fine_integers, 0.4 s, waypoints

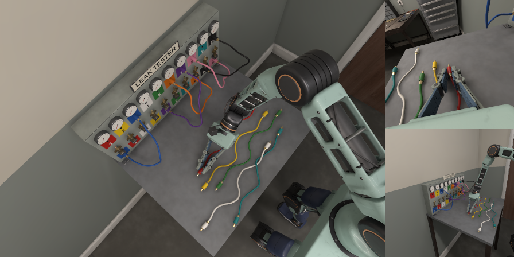R 483 106 22, -4 83 -56, 100 5 0, 13. Base. Camera 319 224 938, 30 -21 -93, -75 -65 -10
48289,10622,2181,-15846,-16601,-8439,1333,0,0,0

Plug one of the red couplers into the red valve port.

48416,10779,4584,-16094,-16575,-8456,49,16,0,1
